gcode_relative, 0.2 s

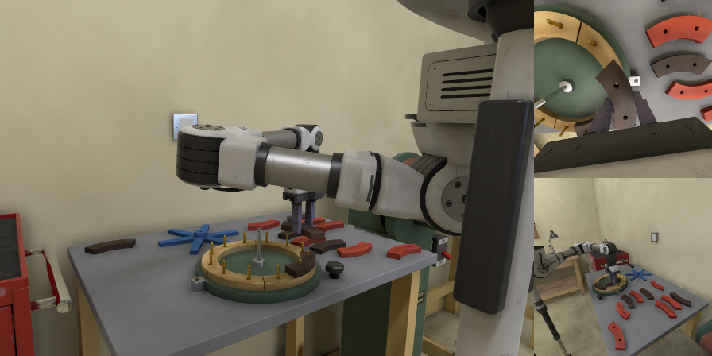R 636 -86 96, 0 0 -100, 17 -99 0, 37. Base. Camera -7 499 351, 80 -58 -15, -59 -81 3

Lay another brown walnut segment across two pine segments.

G91 G1 X6.0 Y9.6 Z0.1 A0.0 B0.0 C-5.7 S27.2
